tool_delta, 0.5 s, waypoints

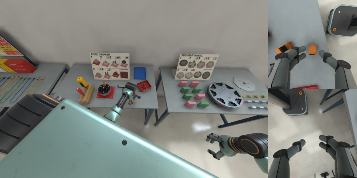R 439 609 14, -1 100 1, 43 0 90, 37, tips 0 -28 145, 12 26 147, -12 26 147. L -19 779 387, 2 100 4, -38 5 -92, 35, tips 0 27 146, 12 -25 147, -12 -26 147. Base. Camera 830, 0 83 56, 100 0 0

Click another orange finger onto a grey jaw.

R500500500500501500499t500502500i500499500m500500500 L500502529499500499497t500498500i500501500m500501500 B500500499
